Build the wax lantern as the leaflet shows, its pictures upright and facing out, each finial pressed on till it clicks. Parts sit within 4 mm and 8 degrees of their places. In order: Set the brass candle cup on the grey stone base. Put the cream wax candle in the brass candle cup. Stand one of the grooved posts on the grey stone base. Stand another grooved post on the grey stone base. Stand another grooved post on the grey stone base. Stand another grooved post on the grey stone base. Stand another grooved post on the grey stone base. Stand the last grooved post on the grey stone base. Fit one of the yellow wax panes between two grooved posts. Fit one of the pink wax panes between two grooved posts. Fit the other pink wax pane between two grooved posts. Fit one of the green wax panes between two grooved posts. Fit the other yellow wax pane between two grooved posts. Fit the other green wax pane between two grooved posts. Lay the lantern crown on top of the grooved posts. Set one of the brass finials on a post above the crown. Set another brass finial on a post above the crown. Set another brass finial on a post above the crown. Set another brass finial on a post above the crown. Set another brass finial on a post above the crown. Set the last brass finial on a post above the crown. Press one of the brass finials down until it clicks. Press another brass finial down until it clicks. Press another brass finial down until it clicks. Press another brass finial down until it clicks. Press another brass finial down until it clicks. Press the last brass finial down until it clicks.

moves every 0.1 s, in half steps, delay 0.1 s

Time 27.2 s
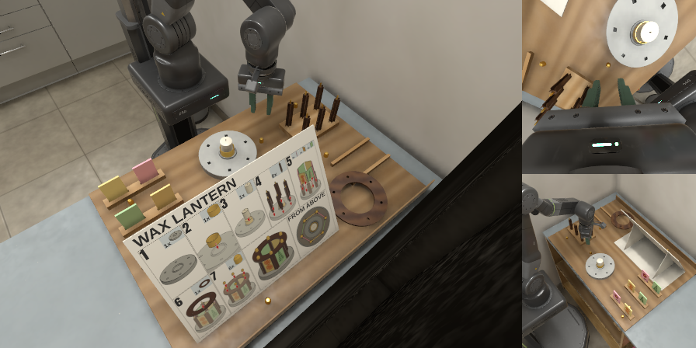C556 R504653409500600500403500526032e459532459

R581478551502582500500
R569486541500568498500
R538506525500540498500
R512520510
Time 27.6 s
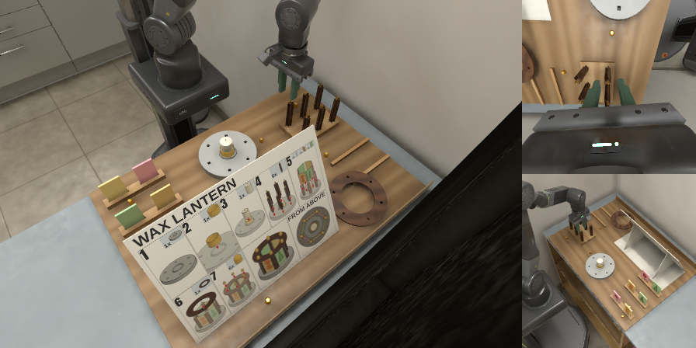C556 R522649419500600500435500576032e464533463

R498518500
hold
R498500500
hold
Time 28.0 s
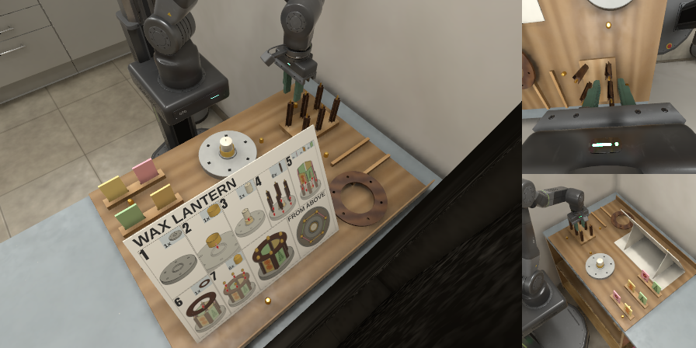C556 R524652420500600500439500579032e466534463

R498502500
R498520498
R498540496
R498552498
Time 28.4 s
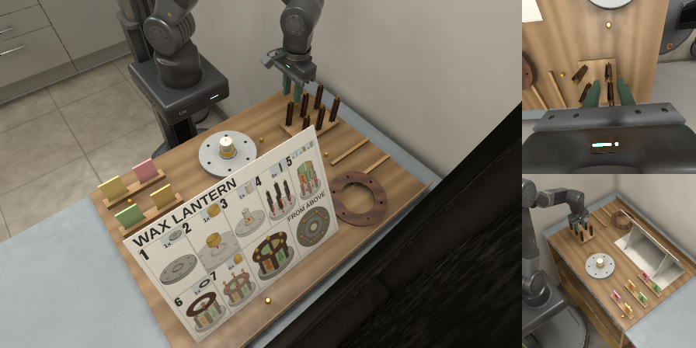C556 R524655420500600500439500579032e468534462

R498550500
R498534500
R498516500
R498506500
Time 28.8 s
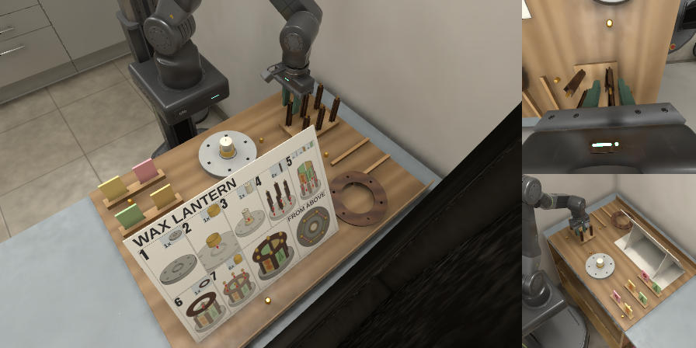C556 R524664420500600500439500579032e474537459

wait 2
R498498502500500500476
hold
R498498500
hold
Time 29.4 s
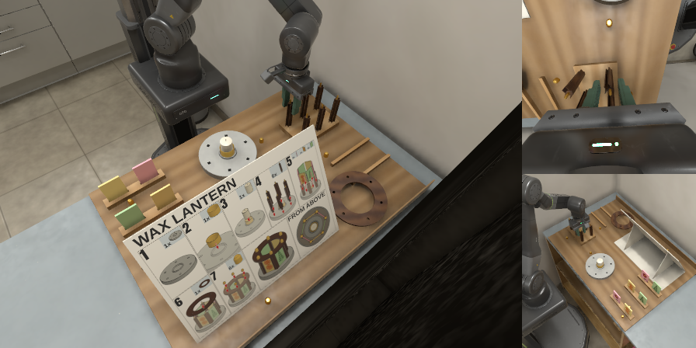C556 R524665420500600500439500579032e475538459

hold
hold
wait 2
R498474502
R498444502
